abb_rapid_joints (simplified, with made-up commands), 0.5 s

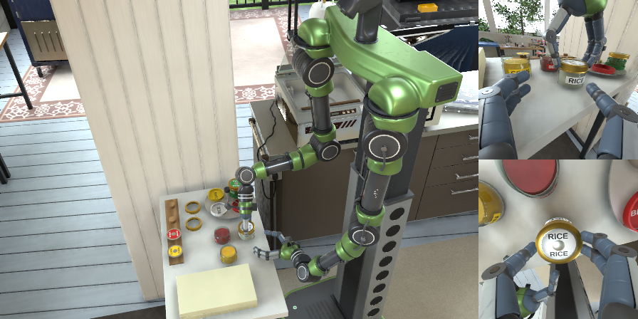R joints 3 -17 103 37 -75 102, 371 -176 921, 0 -3 -100, -37 -93 3, 63, tips 0 -40 145, 12 41 146, -12 40 146. L joints -36 -4 40 125 -67 -61, 333 -92 899, 71 -71 -1, -71 -71 0, 87, tips 0 53 146, 12 -51 147, -12 -51 147. Torso joints 831. Base. Camera 765 1059 2336, -23 -74 -63, -94 33 -5
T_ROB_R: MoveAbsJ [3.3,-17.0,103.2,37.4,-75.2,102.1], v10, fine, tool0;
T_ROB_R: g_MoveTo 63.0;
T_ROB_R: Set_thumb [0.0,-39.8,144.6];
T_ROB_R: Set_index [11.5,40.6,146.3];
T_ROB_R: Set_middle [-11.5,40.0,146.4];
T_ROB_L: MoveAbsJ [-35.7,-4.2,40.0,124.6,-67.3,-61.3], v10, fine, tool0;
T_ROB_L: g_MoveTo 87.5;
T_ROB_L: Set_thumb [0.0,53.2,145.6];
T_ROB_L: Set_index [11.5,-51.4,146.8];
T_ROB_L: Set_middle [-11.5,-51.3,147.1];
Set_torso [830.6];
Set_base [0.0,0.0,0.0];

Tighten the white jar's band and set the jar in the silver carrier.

T_ROB_R: MoveAbsJ [-5.9,-22.6,106.3,11.4,-45.8,160.5], v300, fine, tool0;
T_ROB_R: g_MoveTo 48.3;
T_ROB_R: Set_thumb [0.0,-9.4,136.9];
T_ROB_R: Set_index [11.5,13.6,141.4];
T_ROB_R: Set_middle [-11.5,13.2,141.5];
T_ROB_L: MoveAbsJ [-35.7,-4.4,40.3,124.5,-67.2,-61.1], v10, fine, tool0;
T_ROB_L: g_MoveTo 87.8;
T_ROB_L: Set_thumb [0.0,53.1,145.7];
T_ROB_L: Set_index [11.5,-52.3,146.8];
T_ROB_L: Set_middle [-11.5,-51.7,147.1];
